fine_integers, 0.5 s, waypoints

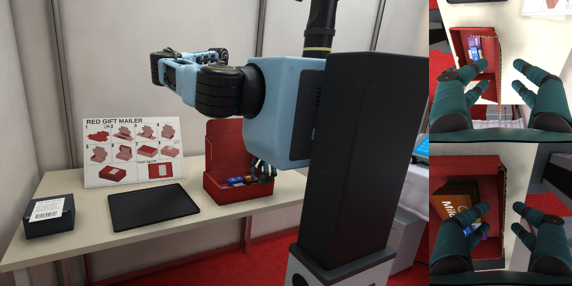R 335 -91 865, -6 21 -98, -100 -1 6, 32, tips 18 -23 131, 19 25 131, -19 25 131, -19 -25 131. L 521 35 1100, 1 0 -100, 100 0 1, 35, tips 19 25 131, 19 -25 132, -19 -26 131, -19 26 131. Base. Camera -403 460 1273, 87 -40 -28, -41 -91 4
33542,-9069,86460,-21384,21323,2841,3232,1847,-2336,13146,1857,2516,13112,-1857,2488,13100,-1857,-2523,13113,52091,3543,110000,22181,22199,76,3469,1863,2547,13114,1857,-2542,13157,-1857,-2618,13139,-1857,2623,13090,0,0,0

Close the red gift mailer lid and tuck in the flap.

33577,-9070,83659,-21384,21314,2809,1240,1846,-1162,13148,1857,1580,13110,-1857,1552,13098,-1857,-1586,13110,51716,3648,106184,22176,22208,60,1479,1864,1566,13113,1857,-1416,13155,-1857,-1482,13136,-1857,1758,13087,-8,-2,1
